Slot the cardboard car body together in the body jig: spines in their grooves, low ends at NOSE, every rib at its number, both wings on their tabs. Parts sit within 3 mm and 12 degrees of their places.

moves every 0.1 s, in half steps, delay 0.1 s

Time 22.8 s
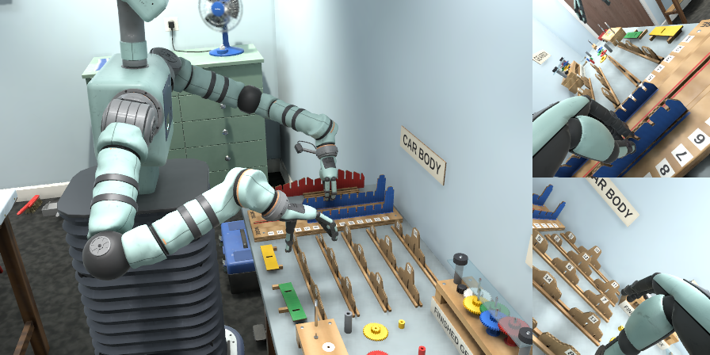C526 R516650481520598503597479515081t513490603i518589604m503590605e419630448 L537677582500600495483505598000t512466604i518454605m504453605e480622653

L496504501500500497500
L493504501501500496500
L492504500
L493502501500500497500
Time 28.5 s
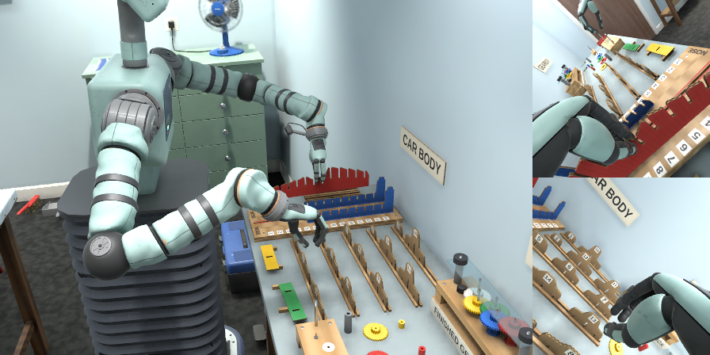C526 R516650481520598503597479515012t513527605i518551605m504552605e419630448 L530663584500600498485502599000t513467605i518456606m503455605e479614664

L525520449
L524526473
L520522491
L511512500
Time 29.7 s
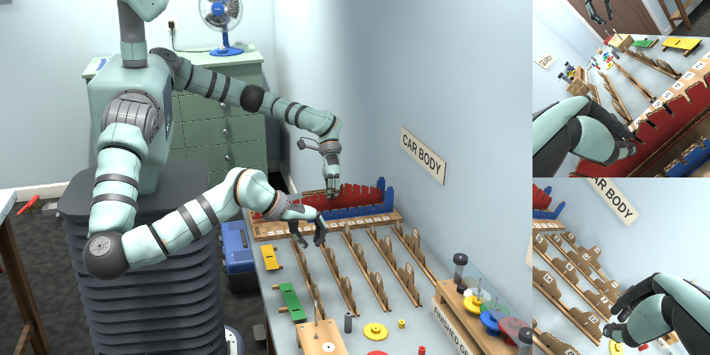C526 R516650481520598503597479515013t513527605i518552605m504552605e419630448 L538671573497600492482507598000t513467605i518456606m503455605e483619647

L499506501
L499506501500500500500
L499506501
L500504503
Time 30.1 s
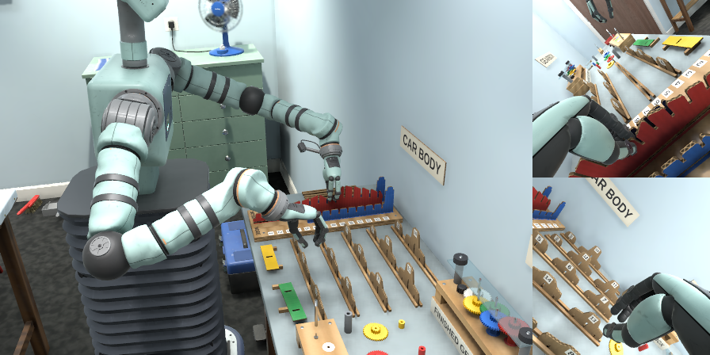C526 R516650481520598503597479515013t513527605i518552605m504552605e419630448 L538673573496600491481508598000t513467605i518456606m503455605e483621647

L503502503
L500502503
L497504503500500497500
L493504501
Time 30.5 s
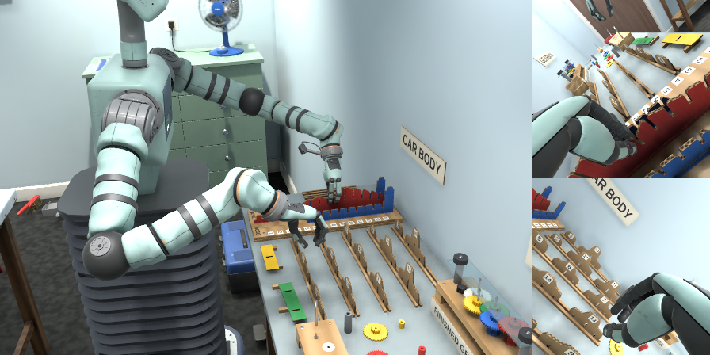C526 R516650481520598503597479515013t513527605i518552605m504552605e419630448 L538674573496600491481508598000t513467605i518456606m503455605e483621646

L492502500500500497500
L493500501
L496500501
L499500501
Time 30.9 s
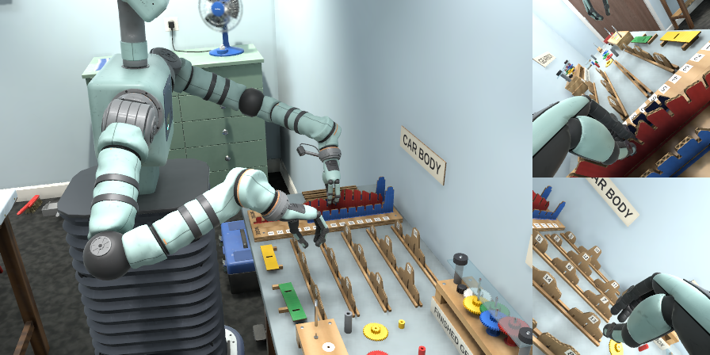C526 R516650481520598503597479515013t513527605i518552605m504552605e419630448 L538675573498600491482508598000t512467605i518456606m503455605e482622647

hold
hold
hold
R504508524499500501500 Lt501491497i499507497m500502499
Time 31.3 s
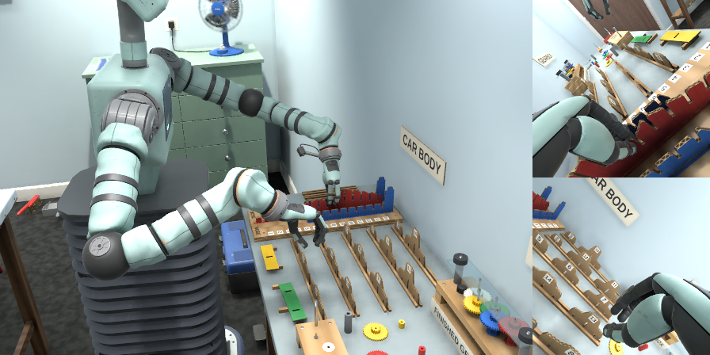C526 R516650481520598503597479515013t513527605i518552605m504552605e419630448 L538676573498600491482508598000t512467605i518456606m503455605e482622646

R509520551499500504500 L499496501500502500500t500497499i500502499m500501500
R513528572500500506500 Lt500501500i500499500m500499500
R517534588499500507500 L499498501500498500500t500501500i500499500m500499500
R519538595499500507500e564550549 L497498503t500502500i500498500m500498500
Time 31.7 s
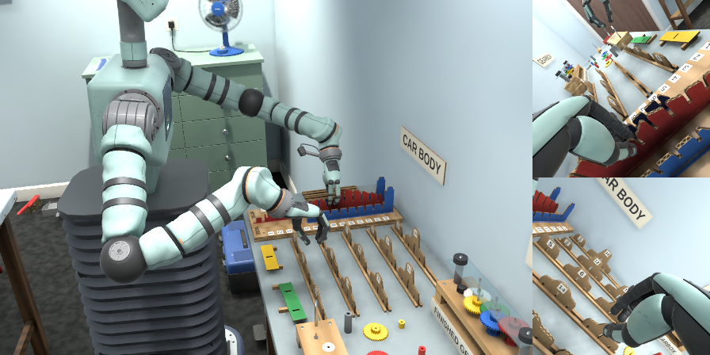C526 R518655493517599503597483515013t513527605i518552605m504552605e425634451 L538676573498600491482508598002t512469605i518454606m503454605e482622646

R517538596499500507500e560552559 Lt500502500i500498500m500497500
R517538596500498508500e558546563 Lt500505500i500493500m500495500
R519538595500498508500 L499492501t500503500i500494500
R517540593499500507500 L499478501i500496500e509484506
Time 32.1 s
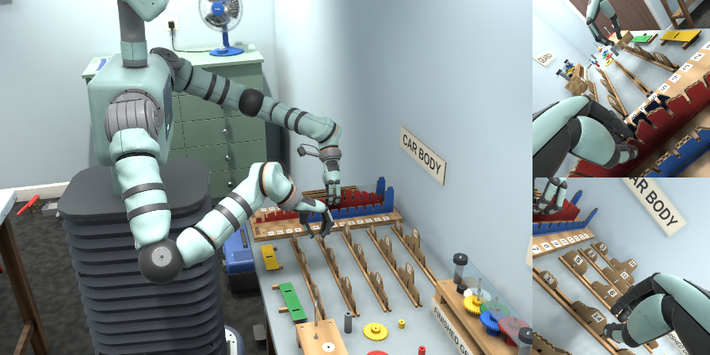C526 R523665514511599501598489515013t513527605i518552605m504552605e438645463 L538676573498600491481508598010t512472605i518450606m503450605e482622646

R516538592499500507500 L494462506t501501500
R516534583500500506500 L480458528500490500500t501506500i500495500m500494500
R513528572500500506500 L468460555503480500500t500509500i500492500m501491500
R506522551 L454466572504476501500t500508500
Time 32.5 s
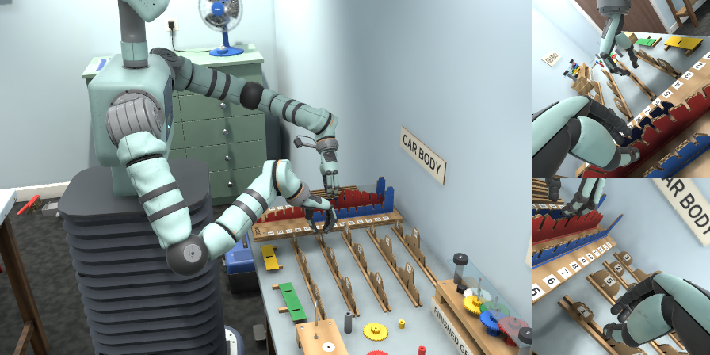C526 R526673531506600501599494515013t513527605i518552605m504552605e448653479 L537670576498600492478508597015t513474605i518447606m503447605e482618653

R503518528 L448470581504472501500
R501508513 L448470584504470501500m500499500
R500500503500500500500 L448470584504470501500
L448472584504470501500
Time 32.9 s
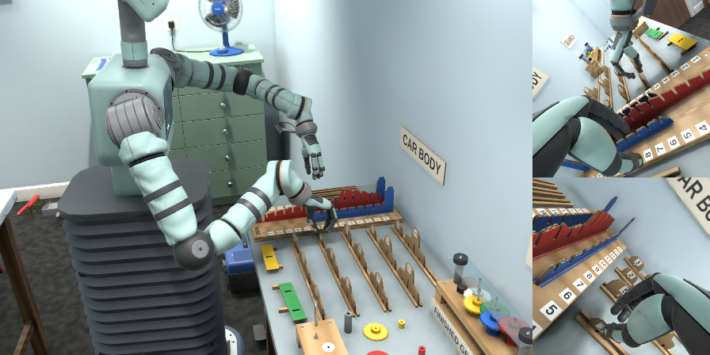C526 R528677539504600500599496515013t513527605i518552605m504552605e451654485 L525662595500600495456505590030t512482605i518440606m504439605e474612674

L448472584504470501500
L448472584504470501500
L451472581504472501500
L456474572504474501500
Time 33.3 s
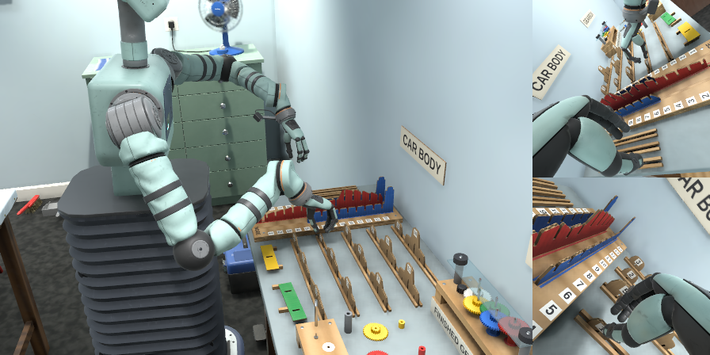C526 R528678539504600500599496515013t513527605i518552605m504552605e451654485 L515657611501600497438503579030t512482605i518440606m504439605e460604691

L462478561504478501500
L470484544501484501500
L483488528501490501500
L492494514
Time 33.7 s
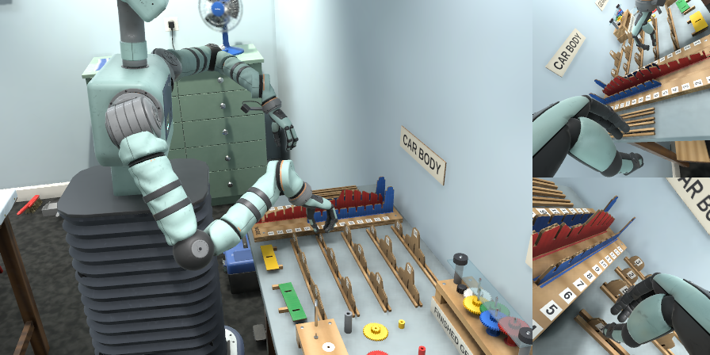C526 R527678539504600500599496515013t513527605i518552605m504552605e451654485 L507653625501600499426501568030t512482605i518440606m504439605e447596700

hold
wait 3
L497496497
R497498497
hold
